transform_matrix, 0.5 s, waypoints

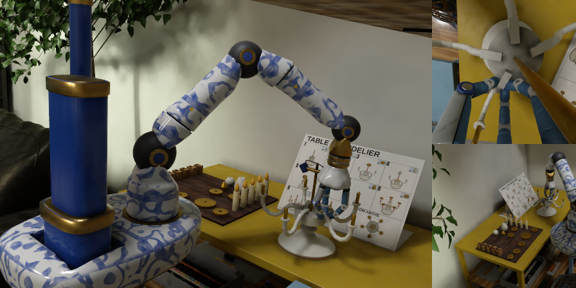R 414 -336 127, -1 7 -100, 94 -34 -3, 8, tips 0 -18 147, 7 6 144, -7 6 144. Base. Camera -631 -772 582, 75 62 -25, 65 -76 7
matrix: 0.342 0.940 -0.006 0.414 0.937 -0.341 0.074 -0.336 0.068 -0.031 -0.997 0.127; gripper: 0.008; thumb: 0.000 -0.018 0.147; index: 0.007 0.006 0.144; middle: -0.007 0.006 0.144
base: 0.000 0.000 0.000

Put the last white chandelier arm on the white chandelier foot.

matrix: 0.342 0.940 -0.006 0.414 0.937 -0.341 0.074 -0.336 0.067 -0.031 -0.997 0.127; gripper: 0.027; thumb: 0.000 -0.026 0.147; index: 0.018 0.011 0.145; middle: -0.018 0.011 0.145
